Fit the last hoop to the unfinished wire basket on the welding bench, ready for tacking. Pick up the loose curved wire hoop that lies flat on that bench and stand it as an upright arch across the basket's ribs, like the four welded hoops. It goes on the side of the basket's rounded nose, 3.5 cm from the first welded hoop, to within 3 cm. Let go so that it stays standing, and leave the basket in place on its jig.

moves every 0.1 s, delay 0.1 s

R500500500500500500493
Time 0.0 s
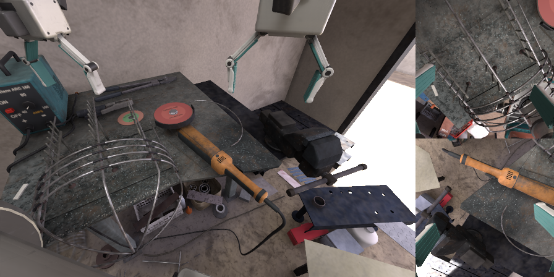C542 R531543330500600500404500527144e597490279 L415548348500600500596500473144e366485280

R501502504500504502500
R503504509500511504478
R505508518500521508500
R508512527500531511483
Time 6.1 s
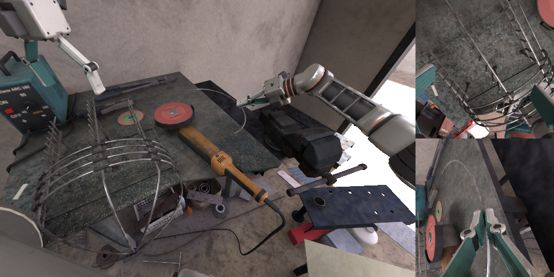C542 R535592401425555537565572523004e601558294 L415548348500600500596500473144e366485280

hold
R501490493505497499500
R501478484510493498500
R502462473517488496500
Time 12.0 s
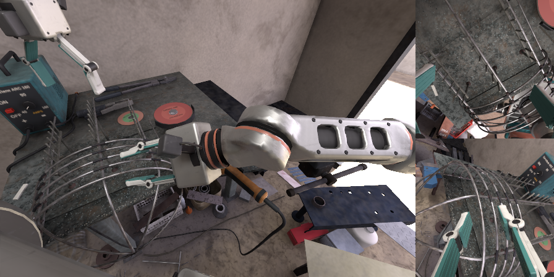C542 R462568303412545515477432570046e603551294 L415548348500600500596500473144e366485280

R545461520500499500540
R543465521500500500540
R539470519500500500540
R531478515500500500531
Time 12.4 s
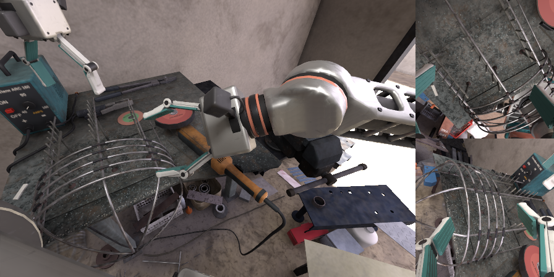C542 R476556309412545514477432570113e616543288 L415548348500600500596500473144e366485280

R523484511
R513491507
hold
R502499501
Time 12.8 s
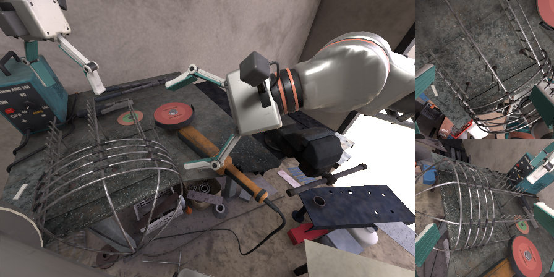C542 R485550313412545514477432570144e622542284 L415548348500600500596500473144e366485280

hold
hold
hold
hold
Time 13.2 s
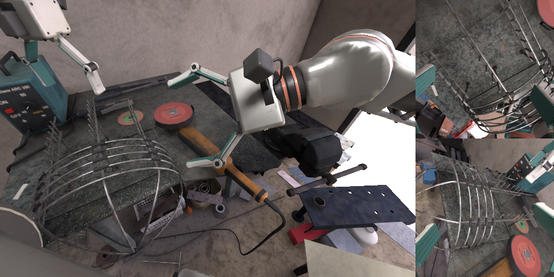C542 R486549313412545514477432570144e623542283 L415548348500600500596500473144e366485280

hold
hold
hold
hold
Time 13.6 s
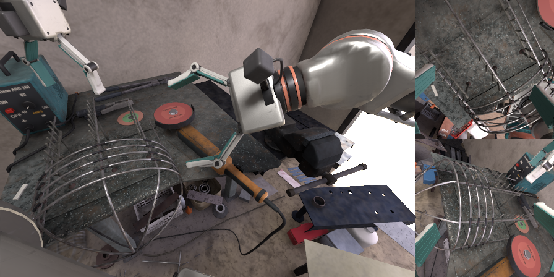C542 R486549313412545514477432570144e623542283 L415548348500600500596500473144e366485280

done
